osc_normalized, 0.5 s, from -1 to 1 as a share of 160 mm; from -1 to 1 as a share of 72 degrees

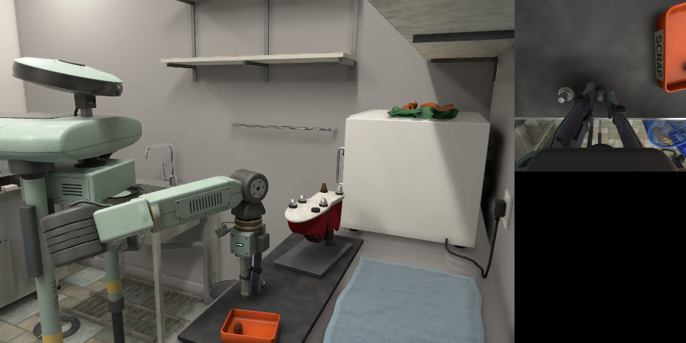R 590 -65 949, 0 1 -100, -26 -97 -1, 17. Base. Camera 779 -895 1406, -19 96 -21, 98 20 0

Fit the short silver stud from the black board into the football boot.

[0.002, 0.005, 0.098, -0.003, -0.001, 0.003, 1.00, 0.000, 0.000, 0.000]
